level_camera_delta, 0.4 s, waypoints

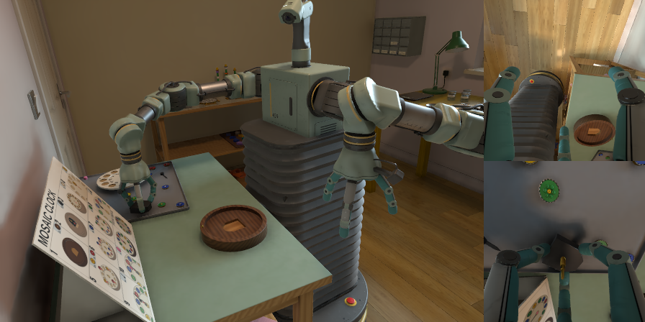R -360 533 960, 0 100 0, 98 0 -18, 51, tips 0 -33 146, 29 17 146, -29 17 146. L 217 400 635, 0 100 0, -50 0 -87, 142, tips 0 82 147, 71 -41 147, -71 -41 147. Base. Camera 1368, -2 39 92, 100 6 0

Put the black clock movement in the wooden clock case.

R517470493500476500485t500516495i480488492m520488492 L500501499500501500500 B499500500
